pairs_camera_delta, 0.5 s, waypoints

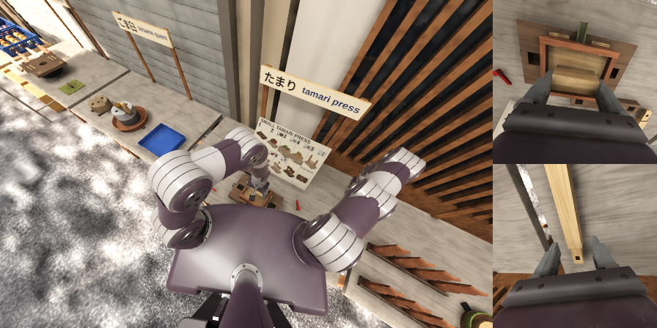R 599 165 914, 15 57 80, -82 -38 43, 58. L 56 141 860, -1 49 87, -85 -47 25, 79. Base. Camera 955, 0 -48 -88

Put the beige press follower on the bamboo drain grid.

R: position x=+0 y=+0 z=+0 rotation rx=+0.1 ry=+0.0 rz=+0.0 | L: position x=+0 y=+8 z=+15 rotation rx=+0.2 ry=-0.4 rz=+0.3 grip=-10 | base forward=+1 left=+0 turn_left=+0.0
